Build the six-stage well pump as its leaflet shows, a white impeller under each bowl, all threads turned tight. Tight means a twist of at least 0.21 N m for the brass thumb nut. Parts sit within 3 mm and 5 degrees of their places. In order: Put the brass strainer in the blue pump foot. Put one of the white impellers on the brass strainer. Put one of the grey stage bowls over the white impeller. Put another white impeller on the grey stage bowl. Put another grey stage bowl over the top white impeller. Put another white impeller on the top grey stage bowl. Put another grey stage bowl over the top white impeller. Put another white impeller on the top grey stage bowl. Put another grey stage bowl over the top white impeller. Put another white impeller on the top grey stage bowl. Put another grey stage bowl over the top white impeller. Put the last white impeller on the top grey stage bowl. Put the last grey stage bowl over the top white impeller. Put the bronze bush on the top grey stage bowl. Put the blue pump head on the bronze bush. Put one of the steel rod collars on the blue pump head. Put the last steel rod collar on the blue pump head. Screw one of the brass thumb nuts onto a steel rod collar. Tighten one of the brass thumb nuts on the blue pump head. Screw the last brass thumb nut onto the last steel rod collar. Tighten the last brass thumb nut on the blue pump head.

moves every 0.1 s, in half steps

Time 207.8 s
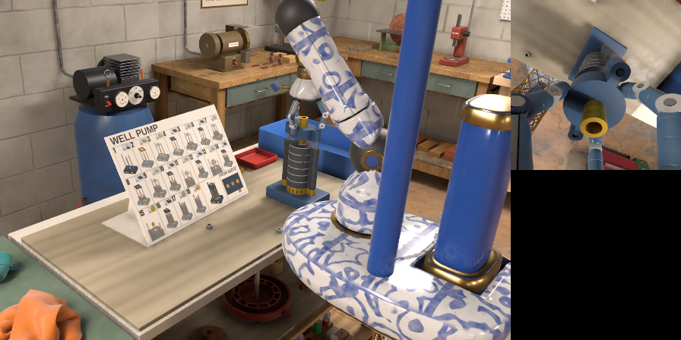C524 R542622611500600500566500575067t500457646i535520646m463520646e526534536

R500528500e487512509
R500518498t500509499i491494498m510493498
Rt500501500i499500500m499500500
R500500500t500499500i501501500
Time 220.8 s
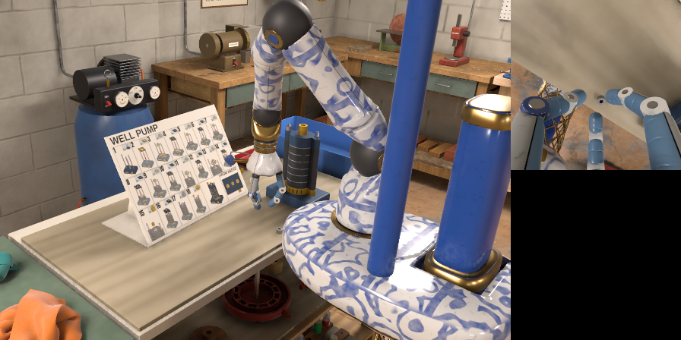C524 R514657557500600500555500584028t500478646i519511646m481511646e519534503

hold
B500494500
B500481500
B501467500
B501457499
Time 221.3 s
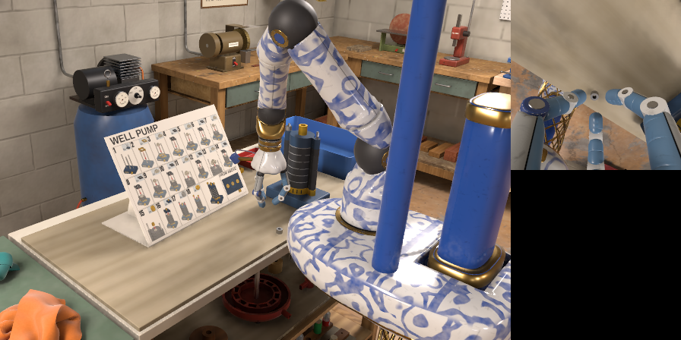C524 R517657561500600500555499584028t500478646i519511646m481511646e524534508

R500500502 B501452499
B501453500
B501459500
B501470500
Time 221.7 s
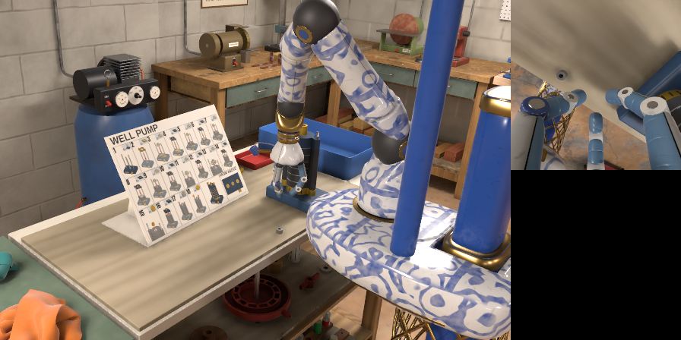C524 R531657577500600500555500584028t500478646i519511646m481511646e536534522

B501483500
hold
hold
hold
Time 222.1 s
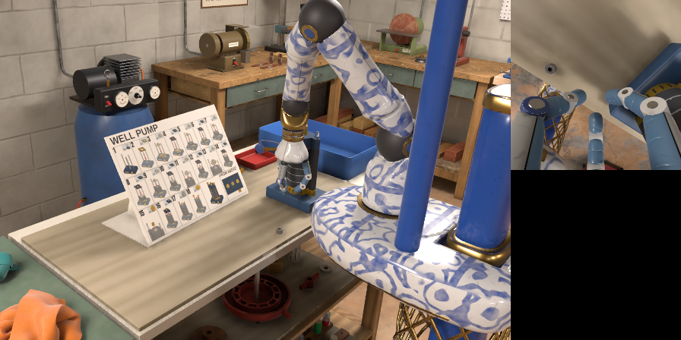C524 R533657580500600500555500584028t500478646i519511646m481511646e539534526

hold
R495508486
R489518467
R481530442
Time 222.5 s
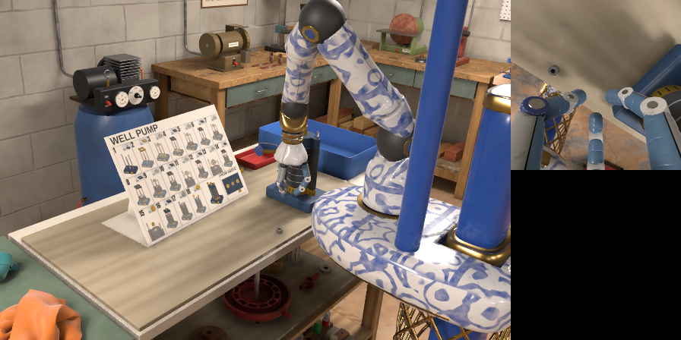C524 R532658579500600500555500584028t500478646i519511646m481511646e538534524

R476538424
R475544420
R478546430e484520471
R486544457e477524486
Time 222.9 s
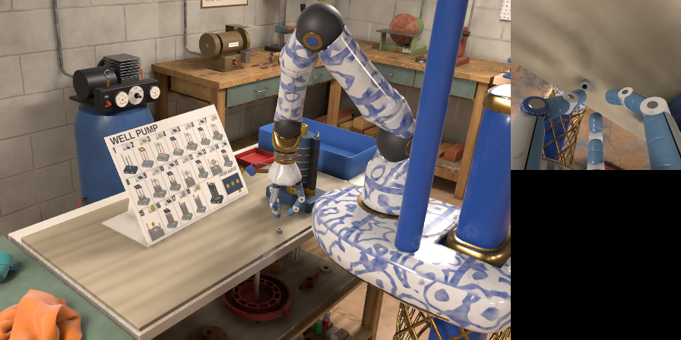C524 R528666564501600501555499584028t500478646i519511646m481511646e536537517

R494536481e476522504
R498522496498498502500e485512511
hold
R500500500
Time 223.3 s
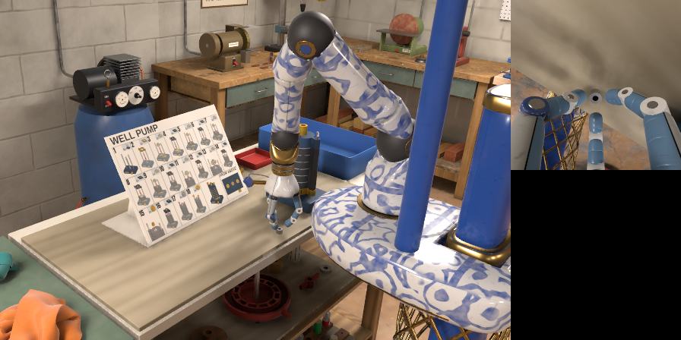C524 R526673560500600500554500584028t500478646i519511646m481511646e533541518

hold
hold
R502510500
R502520500
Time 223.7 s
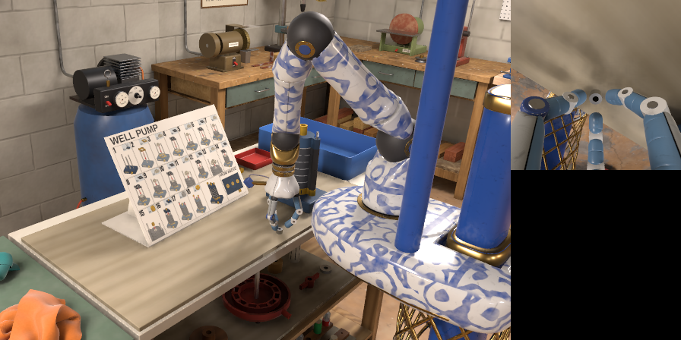C524 R527674559500600500554500584028t500478646i519511646m481511646e532541518

R502520500
R502516500t500502500i498499500m501499500
R502512500t500504500i496498500m503498500
R500510500t500504500
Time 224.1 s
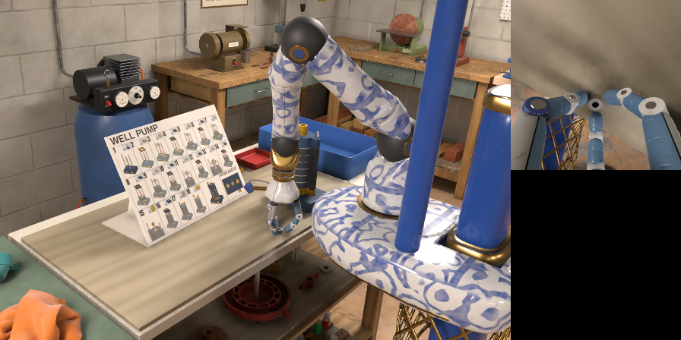C524 R527677560500600500554500584024t500480646i517510646m483510646e530544520

Rt500504500i496498500m503498500
Rt500504500i496498500m503498500
Rt500504500i496498500m503498500
Rt500504500i497498500m503498500
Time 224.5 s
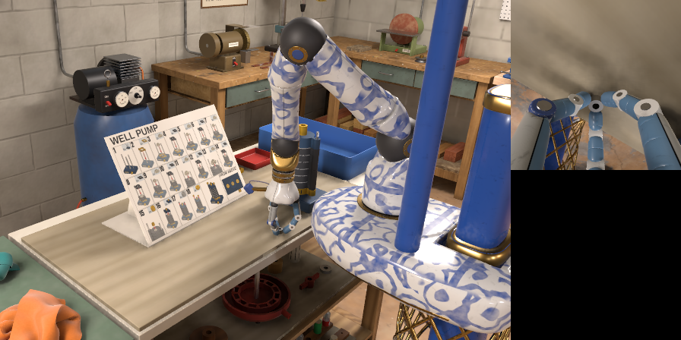C524 R527678559500600500554500584016t500484646i514508646m485508646e529544520

Rt500501499i499499499m501500499
Rt500504498i495497497m505497497
R500502500t500507496i491494494m509495495
Ri490494494m510494495
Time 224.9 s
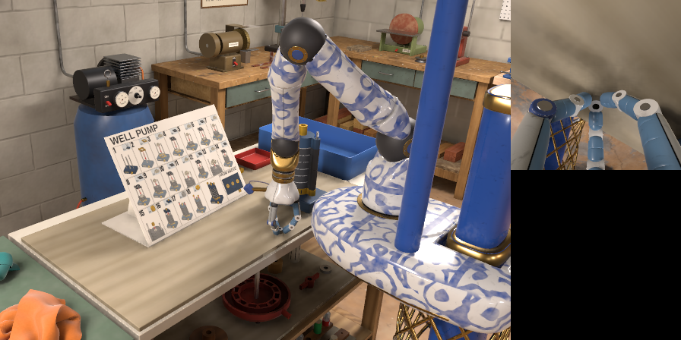C524 R527678559500600500554500584013t500486646i512507645m487507645e529544520

Ri491495495
Rm508495496
hold
R500496502
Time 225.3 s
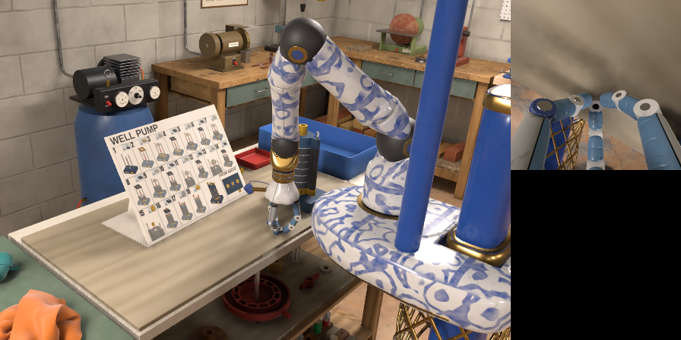C524 R527678559500600500554500584013t500486646i512507645m487507645e529544520

R500480500
R502458502
R507430511500502500500
R514406521500504500500e570442476
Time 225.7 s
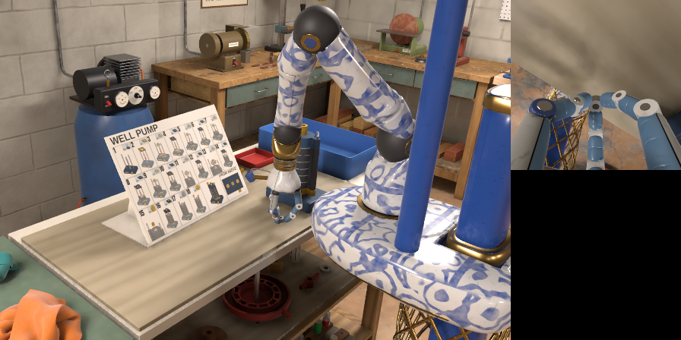C524 R527667561499600500555501584013t500486646i512507645m487507645e536538519

R527392538500506500500e580442479
R538390551500508498500e579448489
R543390560500508498500e575456492
R541390562502508498500
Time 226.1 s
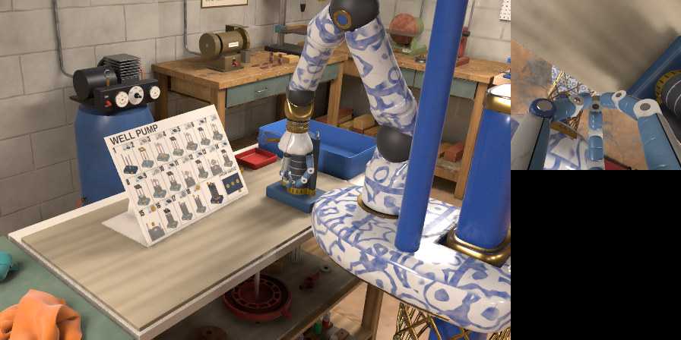C524 R535644572498600500559501581013t500486646i512507645m487507645e553526516

R541388562502508496500
R543388562500508496500
R547392568500508496500
R548404572500508498500
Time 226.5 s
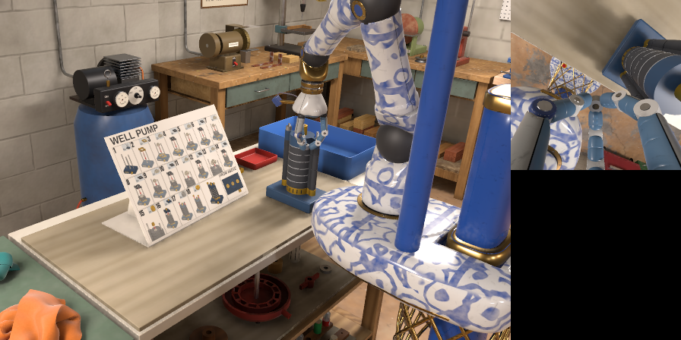C524 R543624583499600500563501578013t500486646i512507645m487507645e563522515

R554426579500508498500
R555452581
R545474568
R530490545502502498500t500507497i492494496
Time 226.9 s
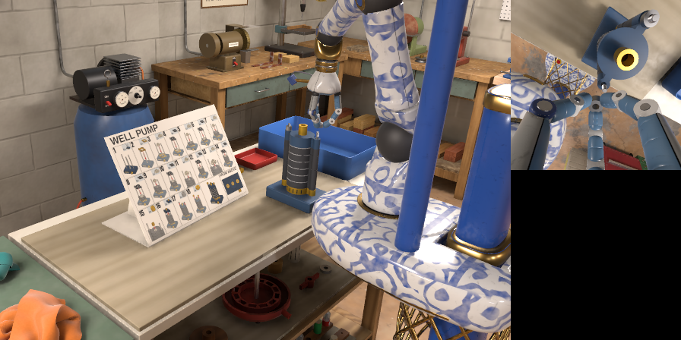C524 R554613600499600499566501575013t500486646i512507645m487507645e566519525

R514496521
R505498508
hold
hold
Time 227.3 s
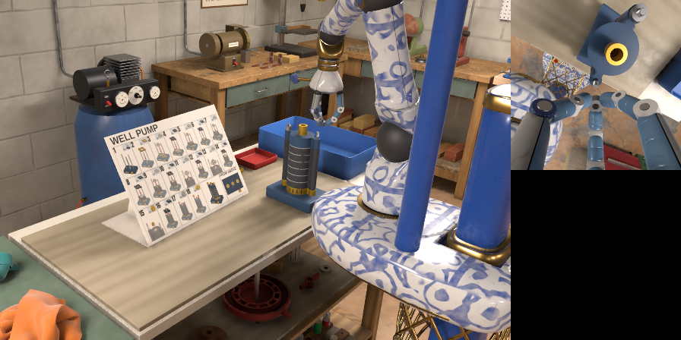C524 R555613601500600500566500575013t500486646i512507646m487507645e567519527

hold
R498502502
R496506502
R494508501
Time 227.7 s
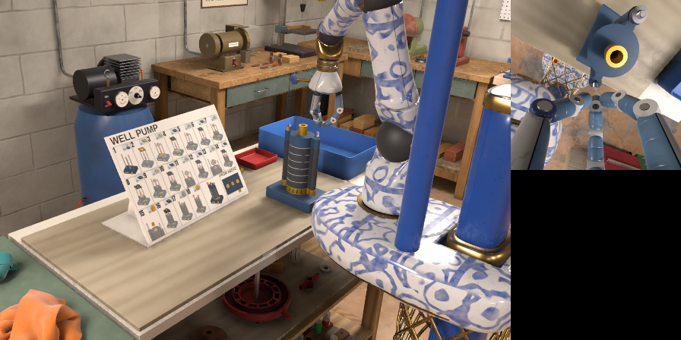C524 R554613602500600501566500575013t500486646i512507646m487507645e567519527

R494510501
R494510501
R494508501500498500500
R494508501
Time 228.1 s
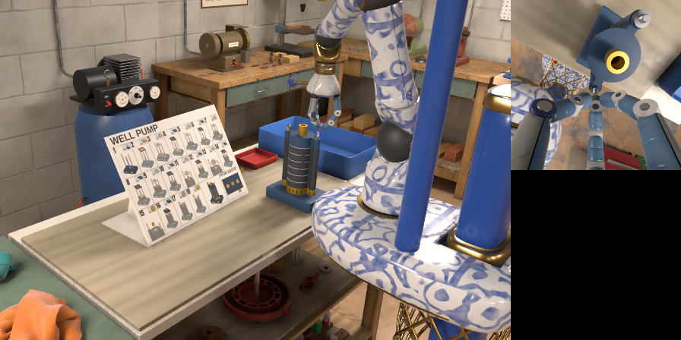C524 R553615602500600500566500575013t500486646i512507646m487507645e567519529

R494510501
R496510502
R496510502
R498510500
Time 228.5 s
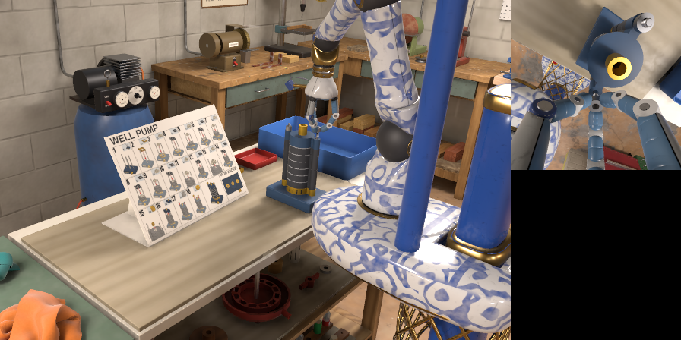C524 R552618602500600500566500575013t500486646i512507646m487507645e566519530

R500512500
R500510500
hold
hold
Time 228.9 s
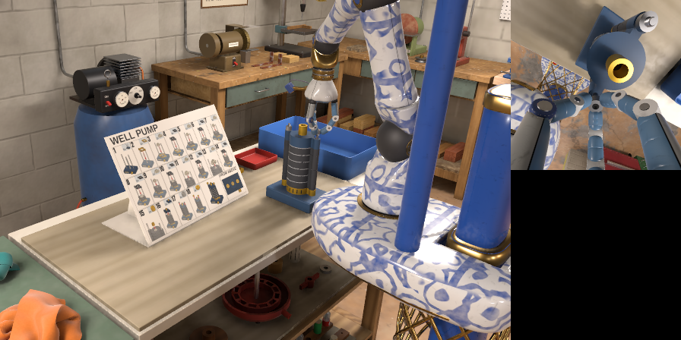C524 R552619602500600500566500575013t500486646i512507646m487507645e566519531

hold
R500506500
R500514500
R500516500
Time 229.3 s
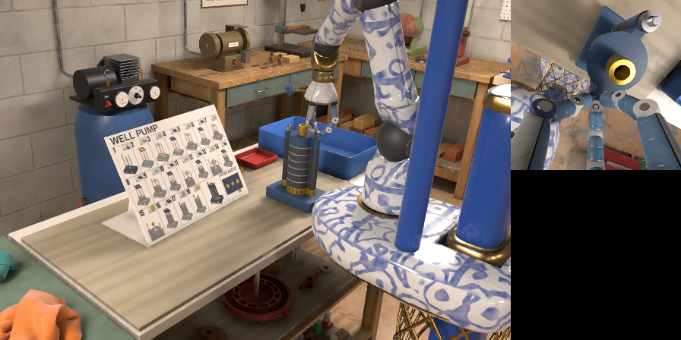C524 R552621602500600500566500575013t500486646i512507646m487507645e565519531

R500514500498500500500t500505497i494496497m506497497
R500510500t500502499i498499499m502499499
Rt500499500i501500500m499500500
Rt500499500i501501500m499501500
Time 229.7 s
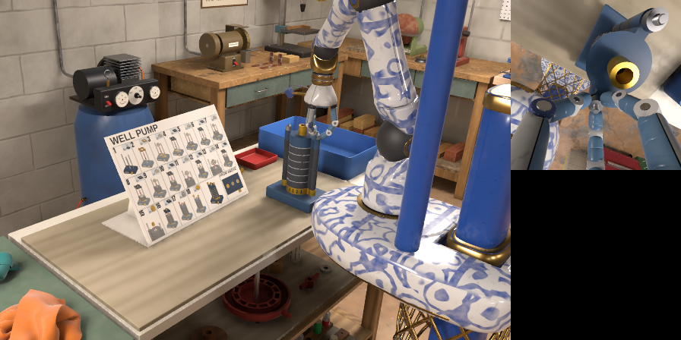C524 R552623602500600500566500575015t500485646i513508646m486508646e564520533

Rt500498500i502501500m498501500
Rt500498500i502501500m498501500
Rt500495500i504502500m496502500
Rt500495500i504502500
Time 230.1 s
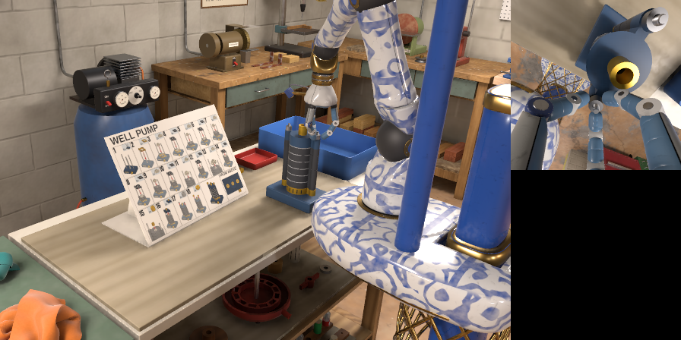C524 R552623602500600500566500575020t500482646i515509646m484509646e564520533

Rm497502501
R500494502i503502501
R500476502t500499501
R500458500t500495500i505503500m496503500e523492486
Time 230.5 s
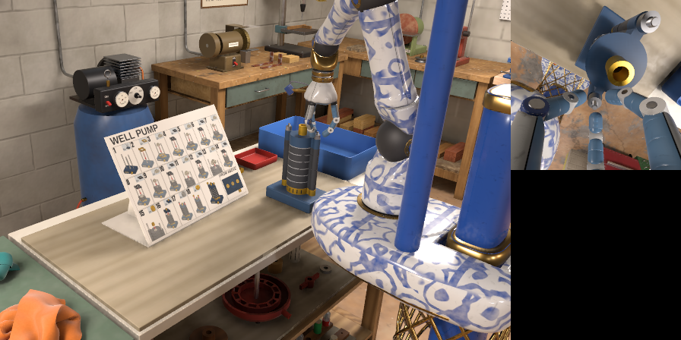C524 R552620602500600500566500575028t500478646i519511647m481511647e565519532

R500452498t500494500i505503500m495503500
R500460498t500495500
R500478500
hold
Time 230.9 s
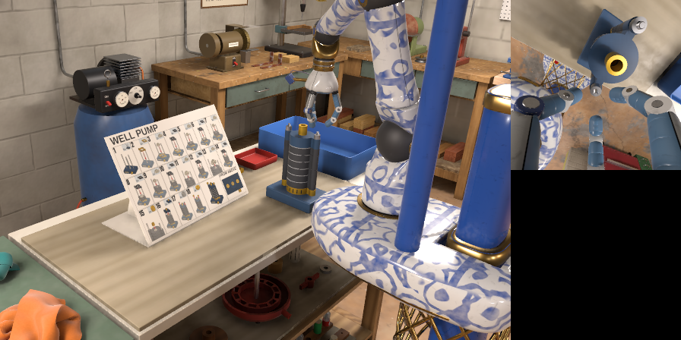C524 R552613602500600500566500575039t500473646i524514647m476514647e568518529

hold
hold
hold
R500496502502496500500
R495492508502488498500
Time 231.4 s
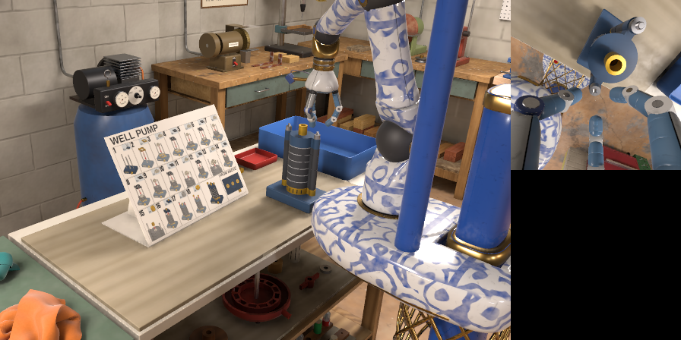C524 R552612603500600501564500577039t500473646i524514647m476514647e568518529

R489488515504478496500e490504501
R482482523504466494500e478508502
R476476526507454491500e474508502
R469474532507444489500e471510506
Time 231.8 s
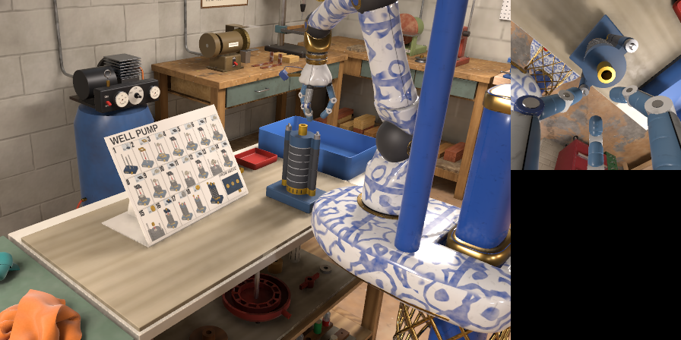C524 R548608607505600505541494591039t500473646i524514647m476514647e565520529

R463472535505436486500e465512509
R457472539503426482500e461516513
R449472540502418480500e458516519
R442476543500410478500e458520525
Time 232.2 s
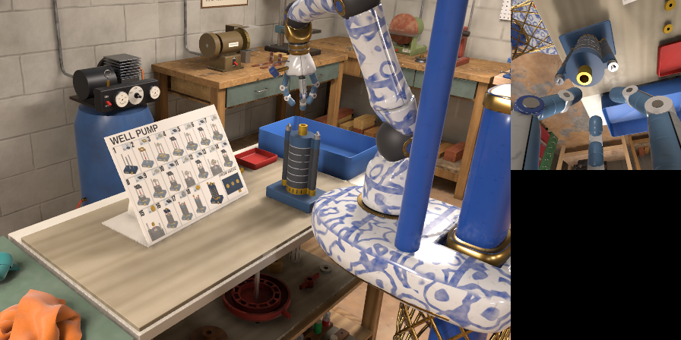C524 R540603614512599511494490599039t500473646i524514647m476514647e557523532

R436482543494404475500e457522531
R432488543490398473500e457526537
R430496542486394475500e458528543
R428504540480394474500e462530551
